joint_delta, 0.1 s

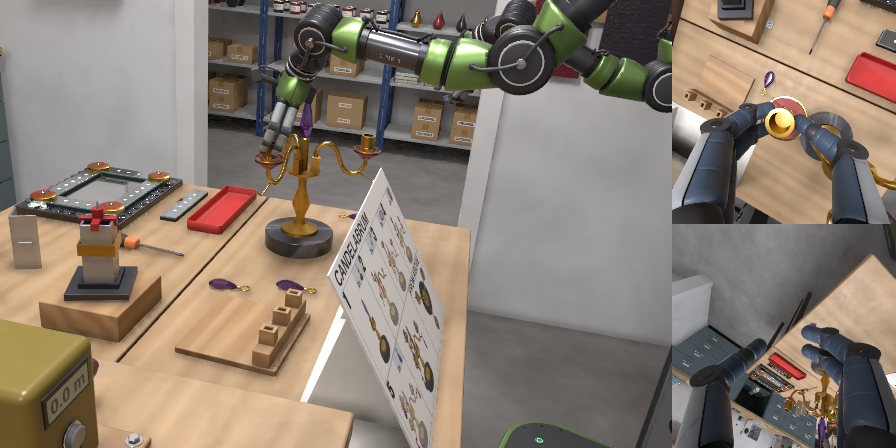R joints -19 -2 115 -38 -63 -125, 563 -139 316, 41 2 -91, -80 49 -35, 38, tips 0 -28 146, 12 27 146, -12 27 146. L joints 14 30 67 22 -70 104, 706 376 253, 16 34 -93, 61 -77 -18, 18, tips 0 18 144, 12 -18 147, -12 -18 147. Torso joints 833. Base. Camera 31 1324 602, 44 -81 -39, -86 -51 9

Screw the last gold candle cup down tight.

R502501498502501499499t500501500i500500500m500500500 L504554411546492390485t500479491i500521492m500520492
